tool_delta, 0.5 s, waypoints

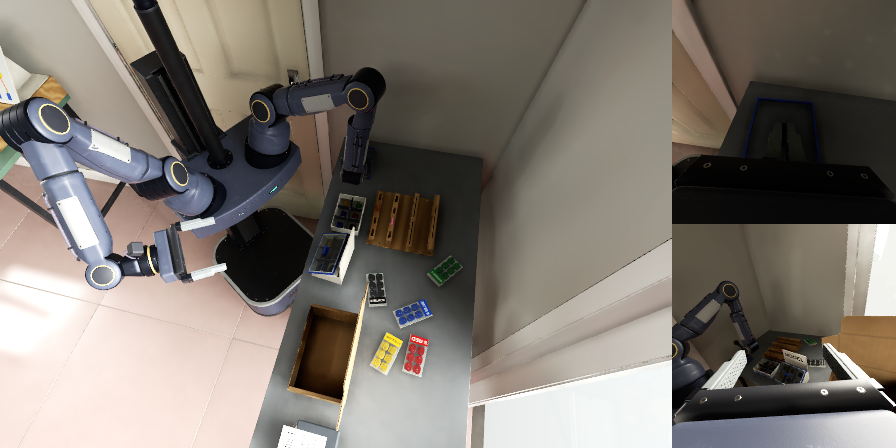R -308 738 375, 92 16 35, 34 12 -93, 110. L 48 1105 926, 13 59 80, 99 0 -17, 5. Base. Camera 1131, -3 87 50, 100 4 0

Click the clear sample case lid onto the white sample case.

R500500500 L515499490508500494495 B500500500
